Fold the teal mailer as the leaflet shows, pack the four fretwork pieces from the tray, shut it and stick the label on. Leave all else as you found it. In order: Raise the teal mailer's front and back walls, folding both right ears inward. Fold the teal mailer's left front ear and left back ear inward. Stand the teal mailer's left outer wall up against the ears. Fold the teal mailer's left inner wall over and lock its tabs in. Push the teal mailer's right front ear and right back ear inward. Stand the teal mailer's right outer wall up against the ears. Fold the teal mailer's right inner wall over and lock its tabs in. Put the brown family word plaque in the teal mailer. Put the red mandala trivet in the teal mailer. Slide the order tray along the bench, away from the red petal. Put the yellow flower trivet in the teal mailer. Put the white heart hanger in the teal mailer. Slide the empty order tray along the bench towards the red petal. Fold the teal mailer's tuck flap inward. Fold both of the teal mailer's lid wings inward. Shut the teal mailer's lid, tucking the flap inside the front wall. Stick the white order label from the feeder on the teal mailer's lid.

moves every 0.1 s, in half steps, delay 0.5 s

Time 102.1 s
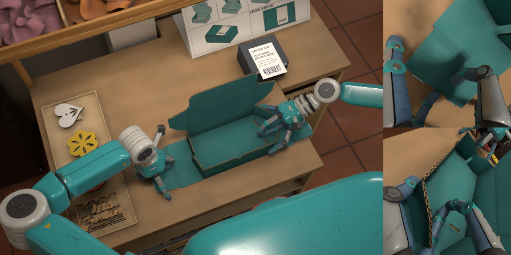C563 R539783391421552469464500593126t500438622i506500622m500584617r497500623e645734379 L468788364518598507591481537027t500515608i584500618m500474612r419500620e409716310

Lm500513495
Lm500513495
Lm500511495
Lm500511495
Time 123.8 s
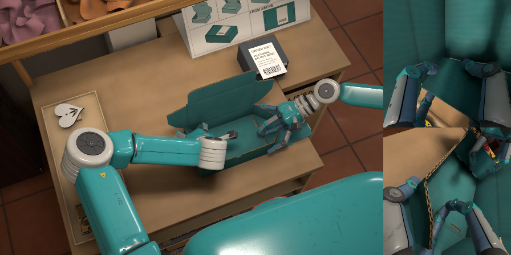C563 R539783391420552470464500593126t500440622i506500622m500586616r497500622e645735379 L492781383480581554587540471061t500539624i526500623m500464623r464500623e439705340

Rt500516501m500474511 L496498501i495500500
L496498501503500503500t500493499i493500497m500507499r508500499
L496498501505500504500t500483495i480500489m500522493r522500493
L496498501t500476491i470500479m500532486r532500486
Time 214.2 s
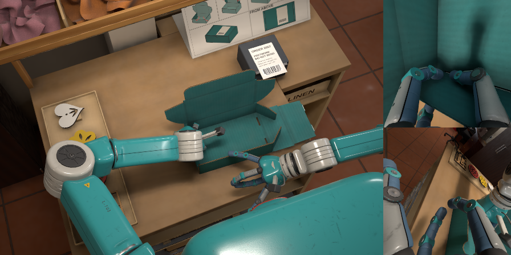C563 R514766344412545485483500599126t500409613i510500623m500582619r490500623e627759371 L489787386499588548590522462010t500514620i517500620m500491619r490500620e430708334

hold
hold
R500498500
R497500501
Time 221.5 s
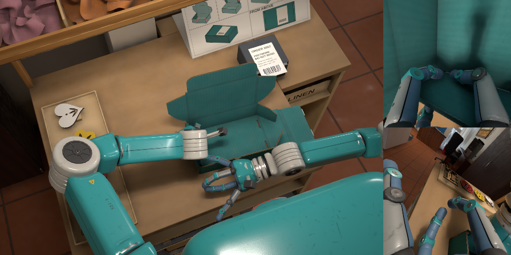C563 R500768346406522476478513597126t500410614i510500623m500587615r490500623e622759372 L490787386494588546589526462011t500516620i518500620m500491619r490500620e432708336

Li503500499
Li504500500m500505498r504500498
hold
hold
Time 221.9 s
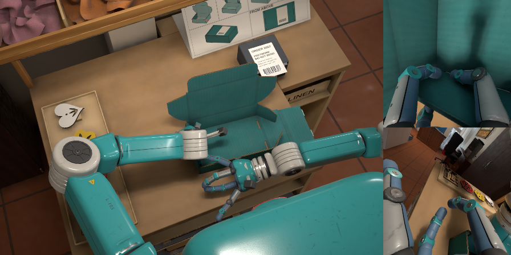C563 R500768346406522476478513597126t500410614i510500623m500587615r490500623e622759372 L490787386494589546589526462011t500516620i521500619m500491619r490500620e432708336

hold
R495500496497500509500
R489502494497502516500
R491508495498502512500
R497514497
R501520498
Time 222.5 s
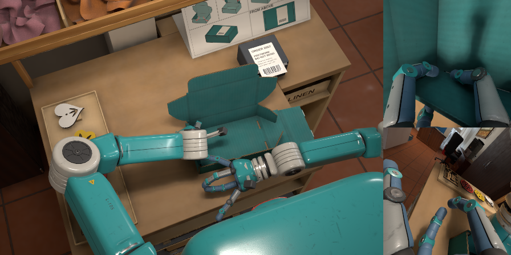C563 R500768346406522476478513597126t500410614i510500623m500587615r490500623e622759372 L490787386494589546589525462011t500516620i526500618m500492619r490500620e432708336

R501526498
R501532498
R498536499
hold
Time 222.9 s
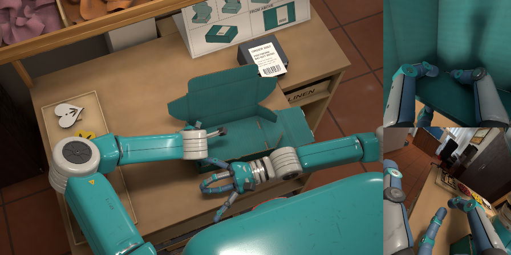C563 R498770345404513476478513597126t500410614i510500623m500587615r490500623e621761370 L490787386494589546589525462011t500516620i526500618m500492619r490500620e432708336

R502530501
hold
hold
Lt500506500i506500501
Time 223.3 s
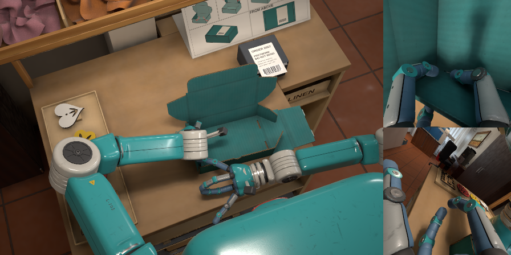C563 R498771345403512477478507597126t500410614i510500623m500587615r490500623e621762369 L489787386494588546589526462011t500516620i526500618m500491619r490500620e432708336

Lt500504499
Lt500504499i506500501
Lt500505499
Lt500505499
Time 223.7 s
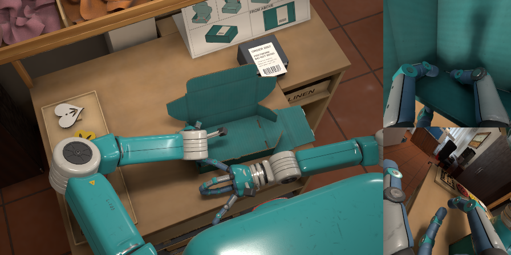C563 R498772345403512478478505597126t500410614i510500623m500587615r490500623e621763369 L490787386494588546589526462011t500516620i526500618m500491619r490500620e432708336

Lt500507501r502501499
Lt500508502r502501499
Lt500502502
Lt500501503
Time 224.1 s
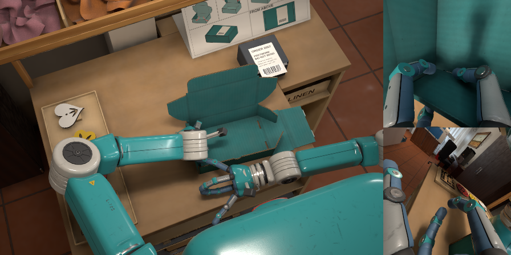C563 R498772345403512478478505597126t500410614i510500623m500587615r490500623e621763369 L489787386494588546589526462015t500521619i532500619m500493619r492500619e432708336

Lt500499503
R500526500 Lt500499503
Lt500501503
R500528500 Lt500503502
R504534501 Lt500506500
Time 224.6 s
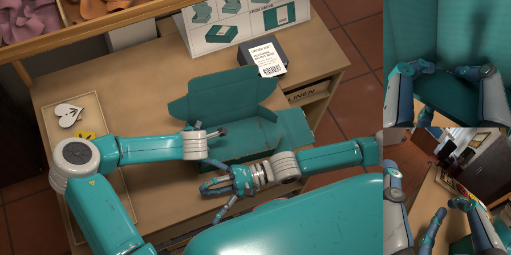C563 R498772345403512478478505598126t500410614i510500623m500587615r490500623e621763368 L489787386494589546589526462018t500524619i533500620m500493619r492500619e432708336

R508542503
R508542503 Lt500503500
Lt500504500
Lt500505501
hold
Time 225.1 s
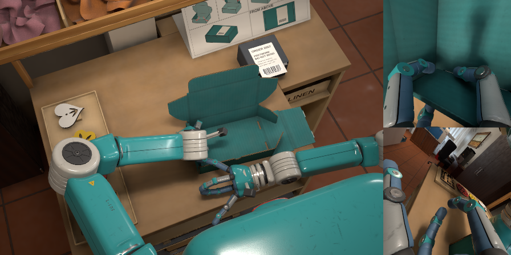C563 R498772345403512478478504598126t500410614i510500623m500587615r490500623e622763368 L490787386495589546589525462017t500523621i533500620m500493619r491500619e432708336

R504534501
R502514501 Lt500505502
R500492500
R502482501
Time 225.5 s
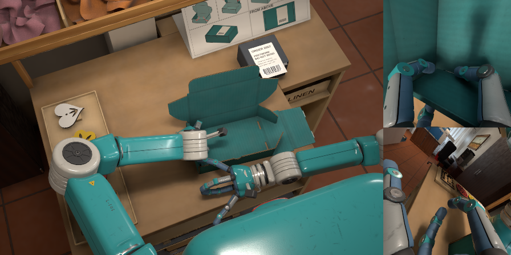C563 R499772345403511478478502597126t500410614i510500623m500587615r490500623e622762369 L489787386494588546589526462018t500524619i533500620m500493619r491500619e432708336

R503480499 Lt500501501
R503486499 Lt500501502
R503492499 Lt500500502
hold
hold
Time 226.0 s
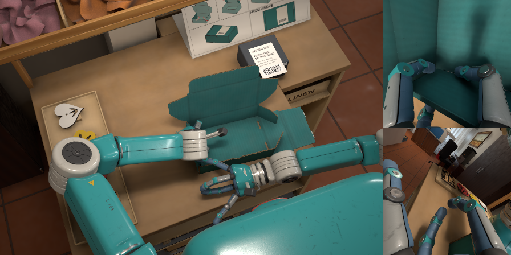C563 R499771345404514477478508597126t500410614i510500623m500587615r490500623e622762369 L489787386495589546589525462018t500525619i533500620m500493619r491500619e432708336

R500498500 Lt500502501
Lt500503501
Lt500504501
Lt500505500
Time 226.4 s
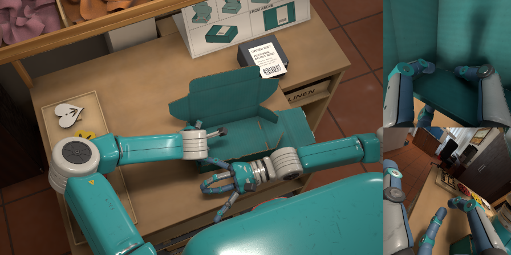C563 R499769345404514476478513597126t500410614i510500623m500587615r490500623e622761370 L490787386495589546589525462018t500524620i533500620m500493619r491500619e432708336

R501502498
R503506499 Lt500501501
R503516499
R500528500 Lt500500502
R498540499 Lt500501502
R500552500 Lt500502502
R500556500 Lt500503502
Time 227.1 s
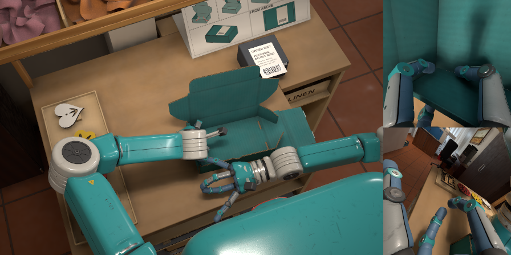C563 R499769345404514476478514597126t500410614i510500623m500587615r490500623e622761370 L489787386495589546589525462018t500525619i533500620m500493618r491500619e432708336

Lt500504501
R499498504498500499500 L497500503t500505500
Lt500506500
L499500502500500500500t500506499
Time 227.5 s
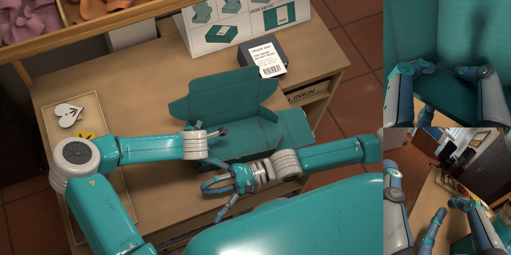C563 R499771345403511477478507597126t500410614i510500623m500587615r490500623e622762369 L490787386494588546589525462017t500524621i533500620m500493619r491500619e432708336

Lt500504500
R501498496 Lt500502501
R501496498494500498500t500507505i512500503m500480508r487500503 L501498498t500505505i499500504m500490503r490500503
R504482495486500493500t500523509i550500501m500468509r449500501 L499496496494500500500t500515505i508500504m500466505r468500504
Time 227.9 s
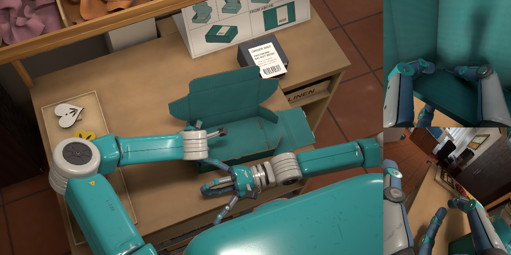C563 R499772346403511479479498598126t500410614i510500623m500586615r490500623e622763368 L489787386495589546589525462018t500525620i533500620m500493618r491500619e432708336

R510466489477502488500t500516508i559500500m500475510r440500500 L500492494487502500500t500528503i516500502m500460504r461500503
R524462485482502490500i548500497m500491505r452500497 L503492492485502501500t500540499i523500500m500459502r461500501
R538472481m500507500 L503492492485502501500t500540496i526500499m500473500r473500500
R546480482t500499500i509500497m500510498 L502494494483502500500t500531494i525500498r478500499
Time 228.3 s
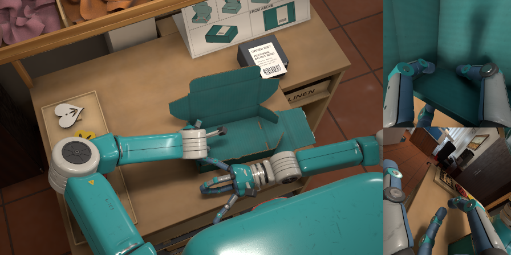C563 R499772346403510478478503597126t500410614i511500623m500587615r490500623e622763369 L490787387495589546589525462021t500527619i533500620m500493618r491500619e432708336

R548480483m500508498 L500494494483502500500t500508498i515500498r482500498
R565480501510500489500r499500499 L501494492485502499500t500490502i503500499r486500497
R587482524519500475500 L501494490486502497500t500485504i495500501r498500500
R598482536523502470500t500501500m500501500e583410535 L501496492485500499500t500488503i494500501r505500501
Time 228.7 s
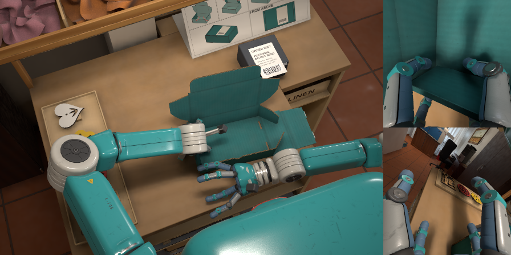C563 R502766343404514477479516597122t500428623i568500625m500563625r432500625e627764366 L490785385496592539589521459091t500556623i547500623m500451624r454500624e433704337

R597482538523502470500e581400530 L501496492485500499500
R585486548507502473500e572394523 L503496491485500499500
R569490558489504477500e560384523 L501496490485500499500r502500500
R560492565481506483500 L501496492485500499500i499500500
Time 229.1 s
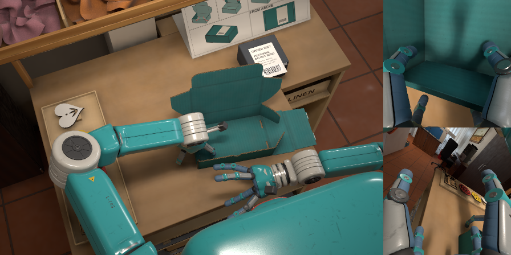C563 R516763343405522478481512597126t500427623i573500623m500572623r428500624e640758366 L490784384497596527588516455112t500567621i564500622m500442623r435500622e434703337

R557492568478508484500 L501496492486500497500r501500500
R557490568479508482500e534430488 L501496490486500497500
R559490567479508482500e532464475 L501498490485500499500
R560492565478506484500 L503498492489500501500
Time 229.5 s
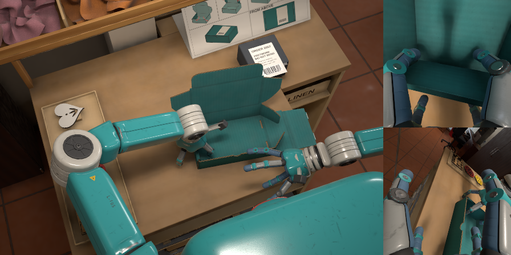C563 R535760353411543483484507598126t500428623i573500623m500573623r427500623e656734372 L491784382497599516588510453104t500559623i560500623m500442623r440500623e435703338

R558492565478508484500 L499498496495500502500
R548500563473514486500 L497498497499500504500
R537514564466520488500 L498498499499500504500
R530524566463524489500 L498498499499500504500
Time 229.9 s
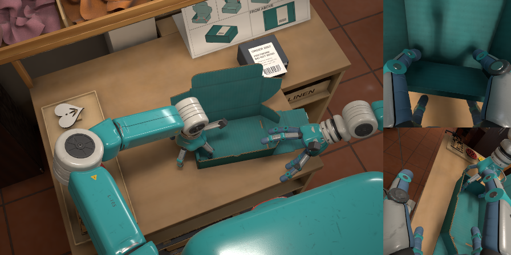C563 R550759370418553480493526596126t500428623i573500623m500573623r427500623e664717370 L491784379499600504588503453103t500559623i559500623m500442623r441500623e436703339

R526524566465526490500 L498498499499500504500
R504522548477518492500 L499496497499500504500
R478518526 L499496497501500504500
R464518517 L497498497
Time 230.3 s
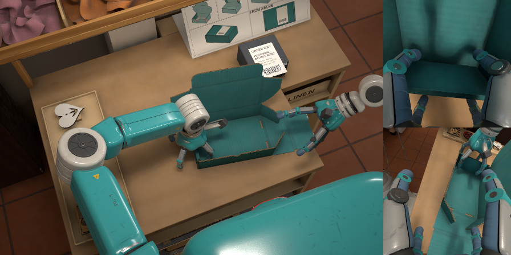C563 R560759383421557477504542591126t500428623i573500623m500573623r427500623e667714367 L490784379497600501588503452103t500559623i559500623m500442623r441500623e437703339

R462516517 L497498497499500504500
R475510510
R490504503 L501498498499500504500
L499498497
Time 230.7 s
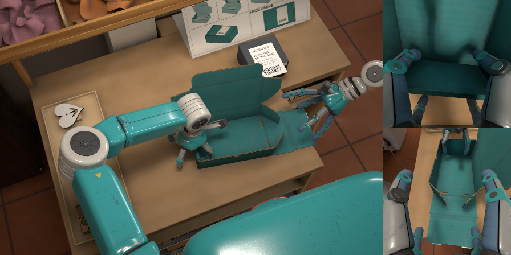C563 R562765395421557476520560578126t500428623i573500623m500573623r427500623e664718371 L490784379494600500588505452103t500559623i559500623m500442623r441500623e438703340

R501496498
hold
hold
hold
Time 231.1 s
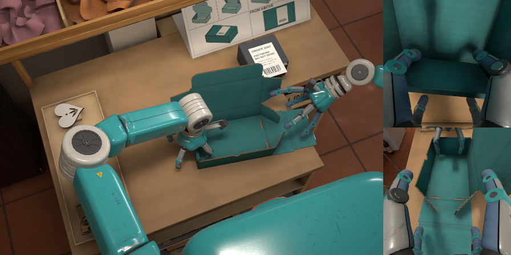C563 R556768398421557476520559578126t500428623i573500623m500573623r427500623e659722374 L489784379492600500588507452103t500559623i559500623m500442623r441500623e439702340

L501498504500506500500
L502500511500510500500
L501502515500512500500
L502504513500512500500
L502506507
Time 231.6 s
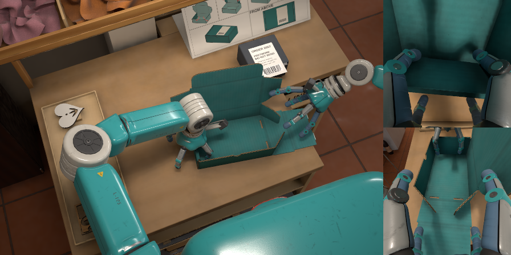C563 R556768398421557477520559578126t500428623i573500623m500573623r427500623e659722374 L489784379491600500588508452103t500559623i559500623m500442623r441500623e439702340

L502510501
L500512500
L498512499
L499506497
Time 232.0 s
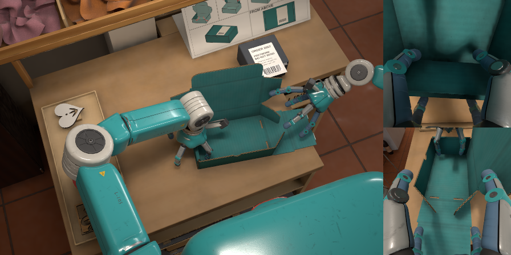C563 R556768398421557477520559578126t500428623i573500623m500573623r427500623e659722374 L489785381491600500584508446103t500559623i559500623m500442623r441500623e440703341

hold
hold
R498498499 L501506490501496503500
R496498499500496500500 L502506482501492503500
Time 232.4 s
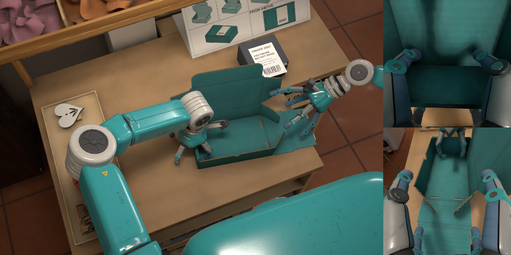C563 R556768398421557477520559578126t500428623i573500623m500573623r427500623e659722374 L489787382491600500583508444104t500559623i559500623m500442623r441500623e441705341

R496500499500494500500 L502506475501490503500
R496498499500496500500 L500506475501488504500
R496498499500496500500 L500506475499488504500
R496500499500494500500 L501506473499490504500t500503500
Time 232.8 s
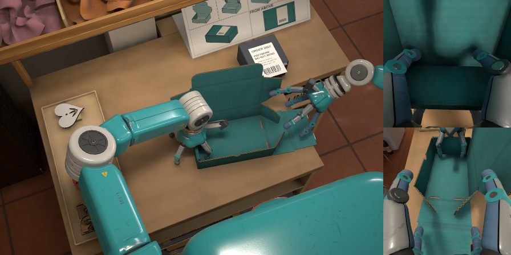C563 R556768398421557477520559578126t500428623i573500623m500573623r427500623e659722374 L489787382492600500583507445104t500559623i559500623m500442623r441500623e440705341

R496500499500494500500 L500506475501490503500e498492499
R497498497500496500500 L500506475501490503500t500504500e500496500
R499498497 L502512482t500504500
L501516490
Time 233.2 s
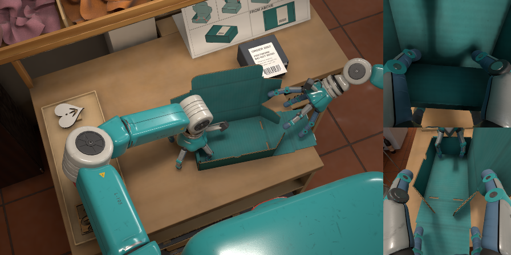C563 R555769398422557474517559579126t500428623i573500623m500573623r427500623e657723375 L490787378492600500588507452101t500556623i559500623m500442623r441500623e439705340

hold
L500516494t500505500
hold
Lt500506500
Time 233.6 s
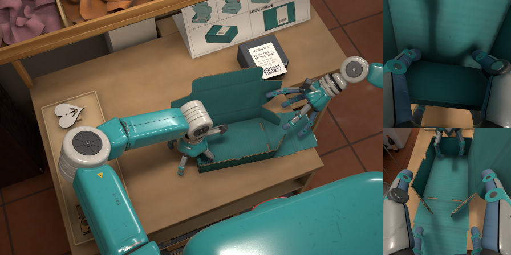C563 R554769398423557471514559579126t500428623i573500623m500573623r427500623e656724376 L490787374493600499591506459102t500557623i559500623m500442623r441500623e438704340

R501498496500502500500
R508498482500516500500
R511500468500528500500 Lt500507500
R480502468500522500500
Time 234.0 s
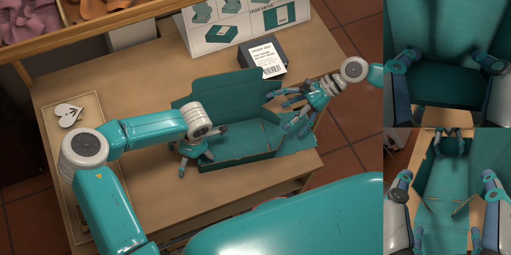C563 R554769398423557471514559579126t500428623i573500623m500573623r427500623e656724376 L490787374494600499591505459102t500557623i559500623m500442623r441500623e437704340

R444504478e472498526
R436502489 Lt500508500
R446500490
R455498489
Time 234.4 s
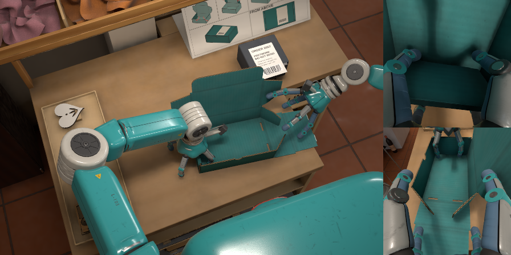C563 R556769394421557480523559577126t500428623i573500623m500573623r427500623e661721372 L490787375494600499591505459102t500557623i559500623m500442623r441500623e437704339

R457498489
R455498491 L501516492t500508499
R452498492
R449496489m500498501r504500502 Lt500509499
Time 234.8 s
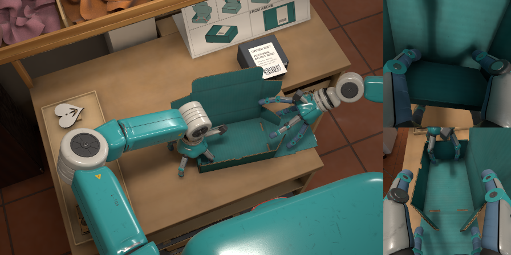C563 R545770391420557482526560576126t500428623i573500623m500573623r427500623e654722378 L490787375494600499591505459103t500558623i559500623m500442623r441500623e437704339

R450498485m500497501r508500504
R491498495m500497501r506500502
R538498507
R559498512
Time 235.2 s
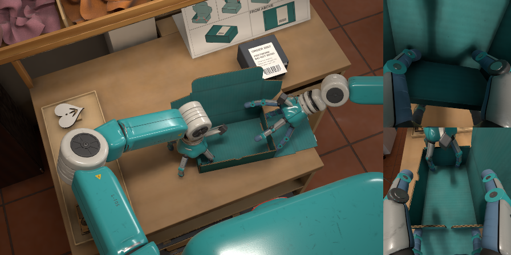C563 R536770389420558482526559576126t500428623i573500623m500574623r422500621e646722383 L490787375494600499591505459102t500558623i559500623m500442623r441500623e437704339

R562496511r498500500 Lt500508499
R558494510r497500499
R557492511m500501499r497500499
R557490511
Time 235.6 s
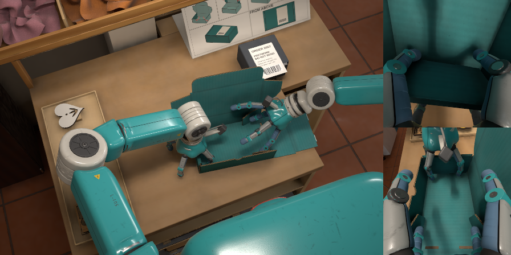C563 R531770388420557482526559576126t500428623i573500623m500571624r430500624e645723383 L490787375495600499591505459104t500559623i559500623m500442623r441500623e437704339

R557490511501500498500
R569498513505500480500m500501500e531452483
R581508515507500462500
R586510519509500455500
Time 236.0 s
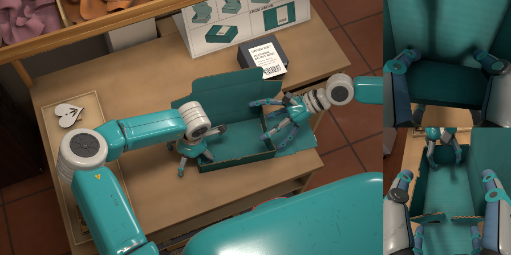C563 R544770391420557483526559576126t500428623i573500623m500571624r429500624e655722377 L490787375494600499591505459103t500559623i559500623m500442623r441500623e437704339

R581510517509500455500
R551504511506500470500
R518500504
hold
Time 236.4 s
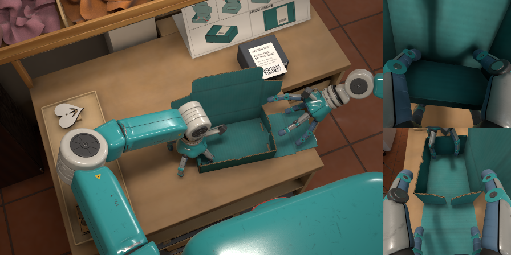C563 R561770394429569485534553578126t500428623i573500623m500573623r428500623e662713373 L490787375494600499591505459103t500559623i559500623m500442623r441500623e437704339

hold
R503502499501500498500t500504500i495500500m500496500r504500500
R503506499501500496500t500513500i488500500m500488500r512500500
R503506499501500496500i488500500m500488500
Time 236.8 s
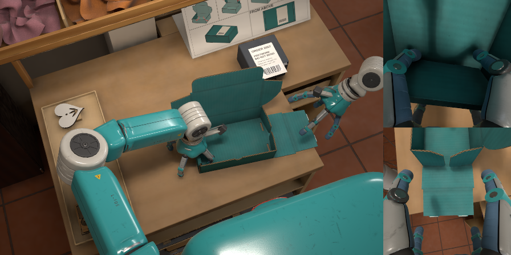C563 R572772397445583488544541580126t500428623i573500623m500573623r428500623e664706372 L490787375494600499591505459104t500559623i559500623m500442623r441500623e437704339

R502506501501500496500t500510500i489500500m500489500r510500500
R502506501501500496500t500506500i489500500m500489500r510500500
R502506501499500496500t500504500i489500500m500489500r511500500
R504506499499500496500t500504500i489500500m500489500r510500500
